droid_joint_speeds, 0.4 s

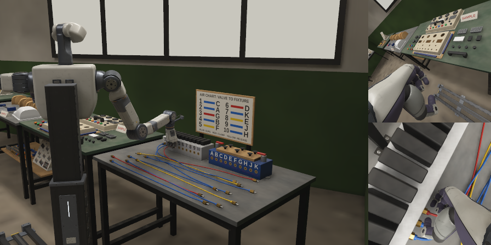R joints 12 20 40 79 9 -95 112, 446 -574 55, 62 24 -75, -65 -39 -66, 15, tips 17 26 106, 17 69 107, 6 43 74, -10 40 64, -21 39 59. L joints 89 68 -94 127 54 -69 66, 502 253 317, 0 0 -100, -100 0 0, 15, tips 17 -25 106, 17 -68 107, 6 -44 74, -10 -40 66, -21 -39 60. Torso joints 884. Base. Camera -1789 -329 728, 96 -15 -22, -15 -99 0

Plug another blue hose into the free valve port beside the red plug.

[-0.36, 0.01, -0.30, 0.60, 0.04, -0.05, -0.42, 0.84, 0.000, 0.000, 0.000, 0.000, 0.000, 0.000, 0.000, 0.000, 0.000, 0.000, 0.000, 0.004, 0.000, 0.000, 0.000, 0.00, 0.00, 0.00, 0.00, 0.00, 0.00, 0.00, 0.83, 0.000, 0.000, 0.000, 0.000, 0.000, 0.000, 0.000, 0.000, 0.000, 0.000, 0.000, 0.000, 0.000, 0.000, 0.000, 0.001, 0.000, 0.000, 0.000]
